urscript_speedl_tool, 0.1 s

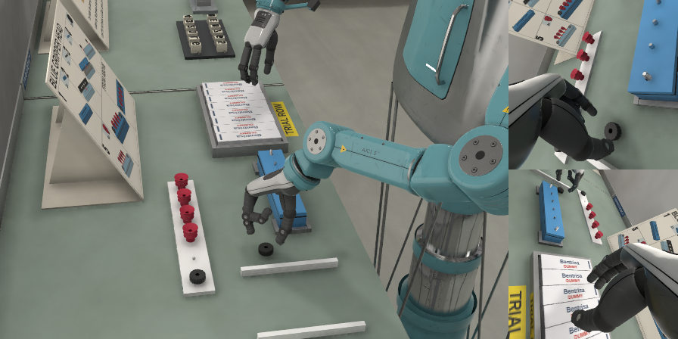R 32 674 1442, 0 100 0, -53 0 -85, 46, tips 15 16 124, 21 77 125, 4 77 125. L 42 761 983, -5 98 -17, 88 -4 -48, 26, tips 15 -18 124, 15 -76 125, 6 -44 74. Base. Camera 805, 2 54 84, 100 -3 0

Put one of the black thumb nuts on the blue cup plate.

speedl(in_tool([0.000, 0.000, 0.000, 0.00, 0.00, 0.00]), a=5) # right
rq_move(131) # right
set_thumb([0.000, 0.000, 0.000]) # right
set_index([0.000, 0.000, 0.000]) # right
set_middle([0.000, 0.000, 0.000]) # right
speedl(in_tool([-0.013, 0.006, -0.008, 0.16, 0.54, 0.37]), a=5) # left
rq_move(186) # left
set_thumb([0.000, 0.000, 0.000]) # left
set_index([0.000, 0.000, 0.000]) # left
set_middle([0.000, 0.000, 0.000]) # left
set_base([0.000, 0.000, 0.00])
